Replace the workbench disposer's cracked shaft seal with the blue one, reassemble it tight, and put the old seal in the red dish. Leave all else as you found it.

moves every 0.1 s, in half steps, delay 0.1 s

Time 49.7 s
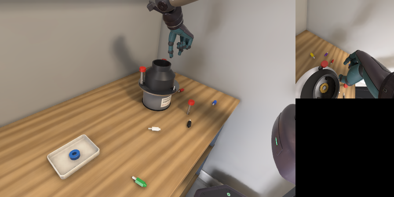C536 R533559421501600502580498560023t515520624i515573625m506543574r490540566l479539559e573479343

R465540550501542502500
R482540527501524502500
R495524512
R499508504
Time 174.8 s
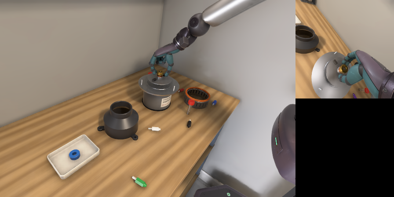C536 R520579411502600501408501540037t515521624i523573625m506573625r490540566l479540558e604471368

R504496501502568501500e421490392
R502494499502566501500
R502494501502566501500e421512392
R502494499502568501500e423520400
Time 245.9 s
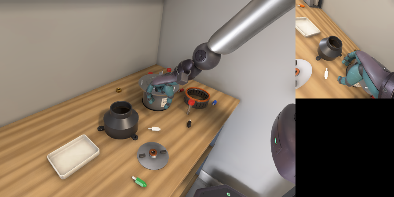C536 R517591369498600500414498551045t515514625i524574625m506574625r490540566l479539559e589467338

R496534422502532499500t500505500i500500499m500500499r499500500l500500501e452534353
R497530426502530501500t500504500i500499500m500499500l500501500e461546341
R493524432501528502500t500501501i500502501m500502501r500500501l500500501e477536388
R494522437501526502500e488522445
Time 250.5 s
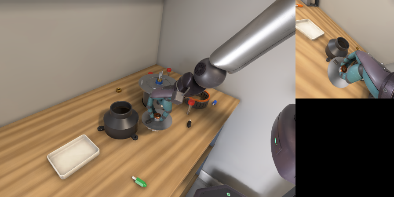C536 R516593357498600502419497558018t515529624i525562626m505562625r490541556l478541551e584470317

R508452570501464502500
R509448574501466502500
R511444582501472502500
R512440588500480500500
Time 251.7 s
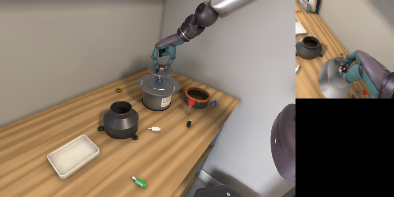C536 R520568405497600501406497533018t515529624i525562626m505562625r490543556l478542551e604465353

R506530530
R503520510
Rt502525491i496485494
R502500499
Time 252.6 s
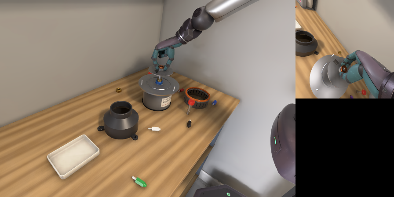C536 R520573411497600501406497533018t514529624i524562626m505562625r490543556l478542551e603468361

R501526496
R501530498
R504538499
R504542499
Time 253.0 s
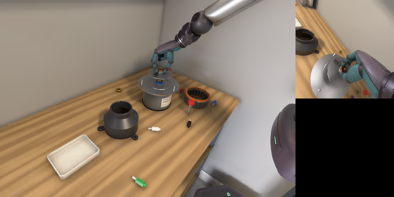C536 R520577411497600502406497533018t514529624i524562626m505562625r490543556l478542551e602469363

R502530499
hold
hold
hold
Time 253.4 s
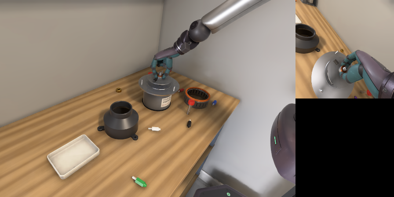C536 R520583411497600502406497533018t514529624i524562626m505562625r490543556l478542551e602472367

hold
R502500499t501519494i498488496m500491497
Rt500507499i499496499m500497499
Rt500499500i500501500m500501500
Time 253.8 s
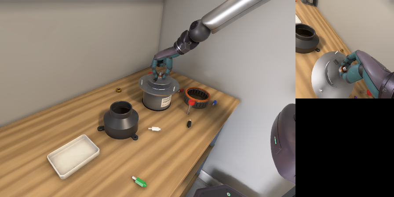C536 R520583411497600502406497533018t514529624i524562626m505562625r490543556l478542551e601472367

Rt500497500i500503500m500503500
Rt500495500i500505500m500505500
Rt501490500i499512500m501512500r500498504l500498504
Rt501489500m501510500l500499503
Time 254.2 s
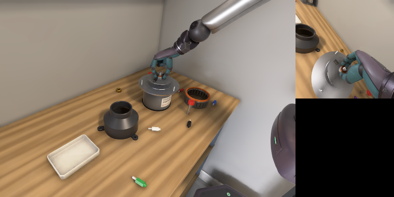C536 R520583411497600502406497533024t514526624i524565626m505565625r490543556l478542551e601472367

Rt501490500i500507500m501506500r500498507l501498506
Rt501493500i500501500m501501500r500500504l501499503
Rr500500504l500500502
R502496499t501498500r500500502l500500502
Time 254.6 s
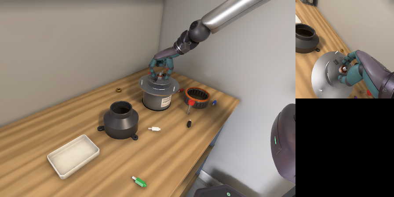C536 R520583411497600502406497533044t515516624i523575626m506575625r490541562l479540556e601472367

R502476499t501500500r500500502
R502452499t500505499i500497499m500498499r500499502l501499503
R500422500t500516498i500492498m500493498r500500499l501500500
R490412503500496500500t501525495i499488497m500489497r500500497l501500497
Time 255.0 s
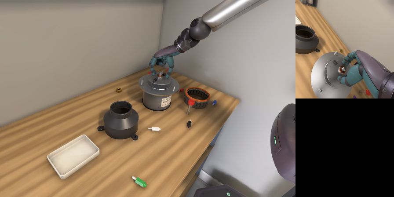C536 R520580411497600502406497533044t516515624i523574626m506574625r490541565l478539558e602470365

R459438517500490500500t499500501i500503501m500502501r500500501l500500501
R426482532499482498500i501507501l500500502
R403522540498478499500r500500502l500500502
R395542542498478499500r500500501l500500501
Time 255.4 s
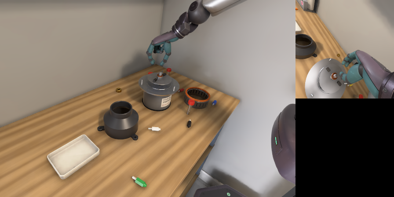C536 R514568413498600502404497528031t515525624i523571625m506571625r490540565l479539559e599470361

R401554540500478500500i500501500
R406564537500478500500
R413574537500480500500
R418582534500482500500
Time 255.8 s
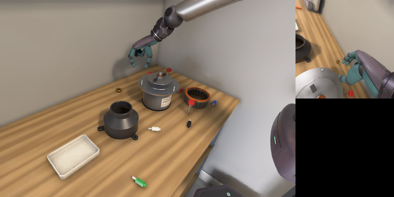C536 R497576420499600501401499516039t514520625i524574625m506574625r490540566l479539559e586484373

R423590530500484500500
R429594529500484500500
R435594527500484500500
R440592524501486502500
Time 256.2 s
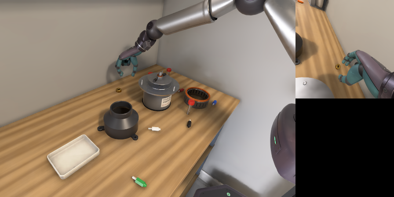C536 R480593427500600500400500503039t514520625i524574625m506574625r490540566l478539560e573504382

R457584517502490501500
R474570511
R489542505
R498518501
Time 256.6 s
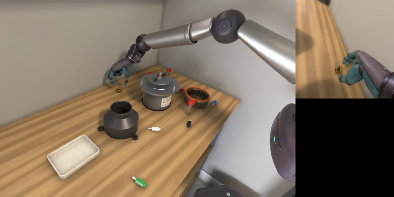C536 R471609430500600500400500496039t514520625i524574625m506574625r490540566l478539560e565525386

hold
hold
hold
R502510499
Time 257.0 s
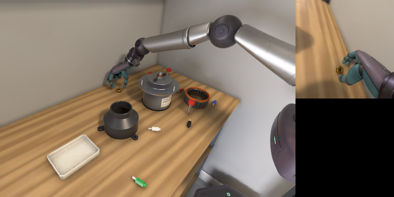C536 R471612430500600501400500496039t514520625i524574625m506574625r490540566l478539560e565527386

R500522500
R500530500
R500526500
R502516499
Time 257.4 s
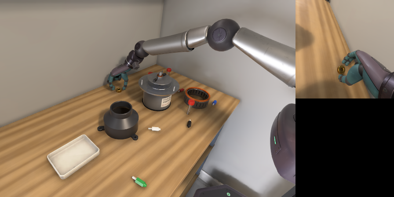C536 R470616430500600501400500496039t514520625i524574625m506574625r490540566l478539560e564530386

hold
hold
Rt500507500i500495500m500494500
Rt500513500i500489500m500488500
Ri500489500m500488500
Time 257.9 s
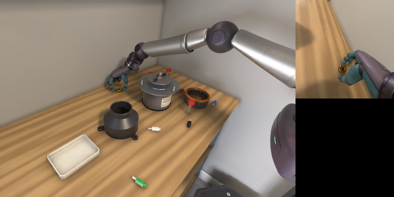C536 R470617430500600501400500496038t515520625i524573625m506573625r490540566l478539560e564532386

Rt500506499i500494500m500499499
Rt501506497i499500499m500500498r500500499l500500499
Rt502514495i499497498m500496497r500500497l501500497
Rt502521493i499493497m499492497
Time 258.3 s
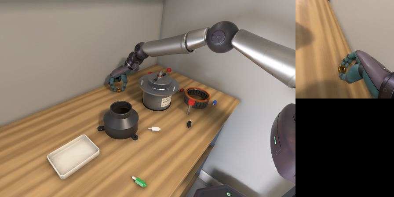C536 R470617430500600501400500496024t514526625i524566626m506566625r490540566l478539559e564532386

Rt502518495i499491498r500500497
R501494498i499490498r500500497l501501497
R501474498t501509498i499493498m500496499
R505448497500496500500r500500497
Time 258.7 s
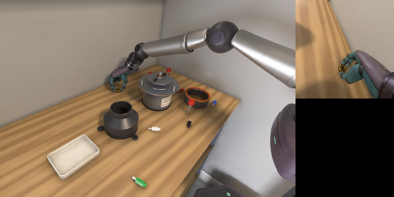C536 R470617430500600501400500496020t515530623i524567625m505564624r490540562l479539556e564532386

R521420493500480500500r500500497l500500498
R542408485500460500500l500500498
R564402477498436501500t501513496i499492498m500495498r500501497l500500498
R579402469498420501500t501515496m500494498l500501498e538456519
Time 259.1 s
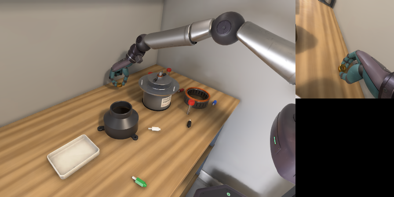C536 R473606429500600501401500486021t515529624i524567625m506564624r490540559l479540553e567523387

R588404465498408499500t501517495i498490498
R591404462500404500500t501516495r499501499
R596406463499402498500t501517495i498489497m500492497l500501499
R598410462499400498500r499501499
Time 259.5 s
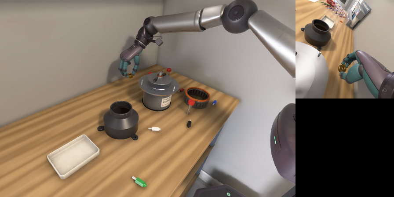C536 R487589424499600501422500438020t515530624i523567625m506564624r490541557l479541551e574515390

R603418459498394499500
R607428458498390499500
R608442455498388499500
R603458459499392498500
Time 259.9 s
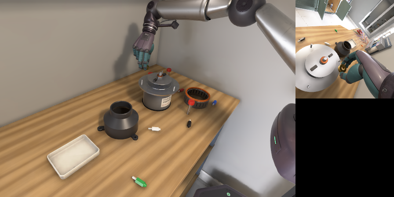C536 R505574417499600501474501403020t515530624i523566625m506563624r490542556l478542551e577510390

R576494468499420496500
R544524480499454496500
R518532491
R508518498499494498500
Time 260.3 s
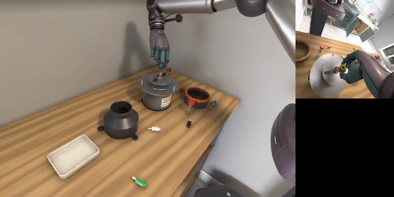C536 R519571411499600501526501403020t515530624i523566625m506563624r490542556l478542551e579503387

hold
Rt500511497i499492498m500496499r500501500
hold
hold
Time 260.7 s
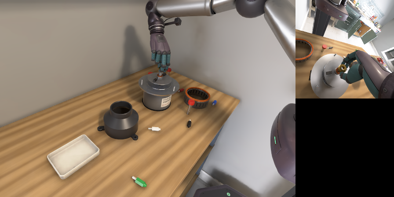C536 R520574411500600500528500404020t515530624i523566625m506563624r490542556l478542551e578503387

R500506500m500495498
R498514501
R498520501
R500520500
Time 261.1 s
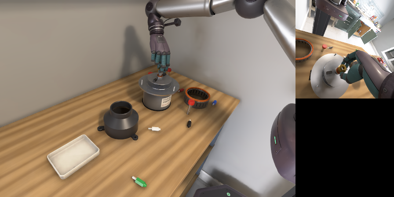C536 R520575411500600500528500404020t514529624i524566625m506563624r490543556l478542551e578504387

R502514499
hold
hold
Rt501513497i499491498m500494498
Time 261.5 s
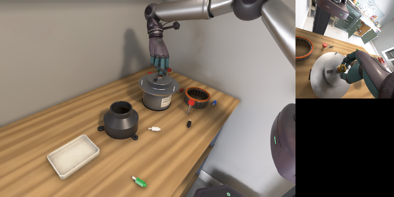C536 R519578411500600500528500404020t514530624i524566625m506563624r490543556l478542551e577506387

Rt501511497i499492498m500495498
Rt501514496i499491497m500494497
R502498499500510500500t502516495i499490497m500493497
R502498499500528500500t502517495i499489497m500492497
R502498501501564502500
R502498499501598502500t502514497i498491498m500494498
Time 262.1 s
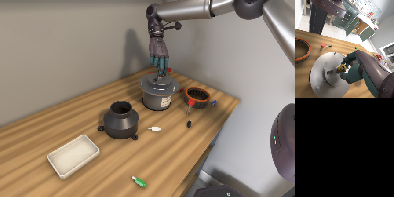C536 R519578411500600500518500402020t513530624i524566625m506563624r490543556l478542551e578505388

R504498499501620502500t502516495i498490497m500493497
R502498499500628500500t503517495e574412473
R501500498498632501500
R501498498499632502500
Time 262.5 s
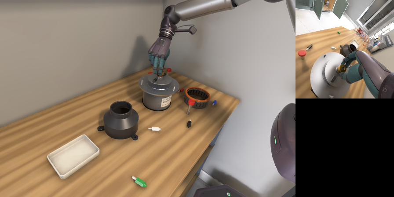C536 R519578412501600501449501414020t513529624i524565625m506563624r490543556l478542551e591492387

R501498498501632502500
R501498496501630502500
R499500496501630502500e506434405
R498500494501628502500
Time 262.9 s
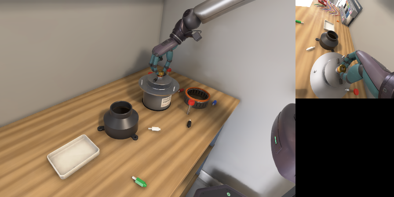C536 R520578412500600500402500478020t513529624i524565625m507562624r490543556l478542551e600477376

R498500494502614499500t505519494
R498500494502598499500
R497500495502586499500e441488400
R497500495501580502500
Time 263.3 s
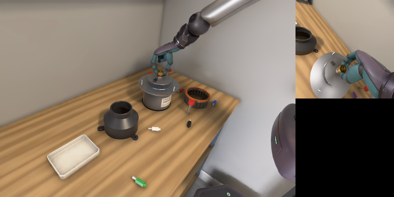C536 R520578412501600500411501545020t512528624i524564624m506562624r490543556l478542551e595470358

R495500495501576502500e417514385
R495500495502574501500t507519495e409528379
R495500495502576499500e405544374
R495500497502584499500
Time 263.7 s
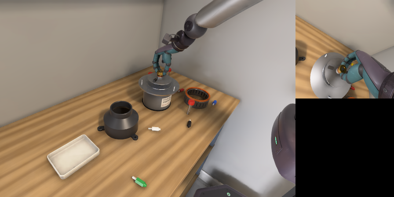C536 R520578412500600499441501581020t512528624i524564624m506562624r490543556l478542551e583471339

R493498498502592499500
R493498498504604499500
R491496498504616499500
R491496498504626499500t508520494m499495498
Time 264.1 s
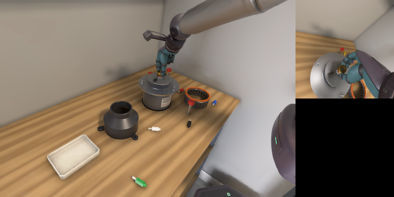C536 R521578411500600499496501600020t512528624i524564624m506562623r490543556l478542551e564485316

R491498498502630499500
R492498500502630499500
R492498502500630500500
R494498502500630500500
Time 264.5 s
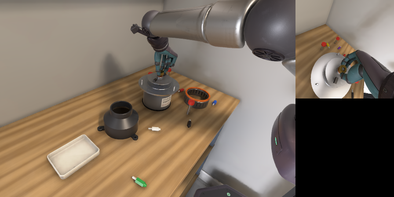C536 R520578411499600500569500572020t512529624i524564625m505563624r490543556l478542551e549508313

R495500503500630500500
R497500503499602498500t510518495i498490497m501491497
R499498502499558498500
hold
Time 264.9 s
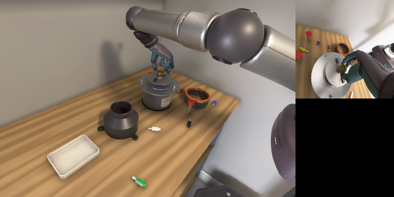C536 R520578411500600500600500509020t513530624i524566625m506565624r490543556l478542551e544519333

hold
Rt506516495i498488497
Rt505515495
R500500506501496502500t502507498i499494499m500496499
R500500506501490502500t500499500i501500500m500501500
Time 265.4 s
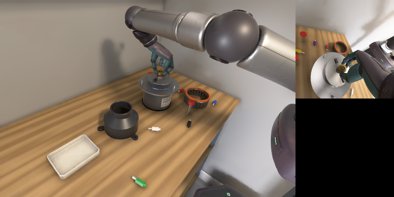C536 R520578410501600500600499504020t515530624i523567625m506564624r490543556l478542551e544520336

R499500504501460502500t501498500i500502500m500502500
R499500504500420500500t501496500i500504500m500504500
R500498500500386500500t501492500i500508500m500505500r500499502l500499502e516458384
R501496498500372500500t500492500i500505500m501505500r500499504l500499503
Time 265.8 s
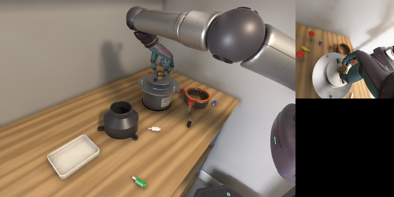C536 R519578412499600500597501525027t515527624i523569625m506569625r490543556l478542551e544518330

R503496497502366499500t500495500i500502500l501498506
R503498497501366498500i500499500m500502500r500499506l500499504
R503500497501366498500r500500504
R503502497501366498500m500499500l500500502
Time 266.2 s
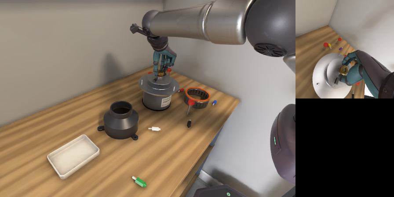C536 R519578412499600499550501587038t515521624i523574625m507574625r490541561l478540556e551505312

R503502497502374499500r500500502
R503500497502386501500r500500502l501500502
R501500498502398501500
R501496498502408501500r500499501l500500502e606420630
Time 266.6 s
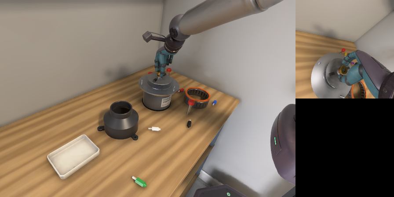C536 R520579412500600499483501599038t515520624i523573625m507573625r490541564l478540557e568482320

R499494498502418501500r500499501
R499494498501424502500e591464621
R499496498501426502500l501499500
R501496498501420502500e579494612
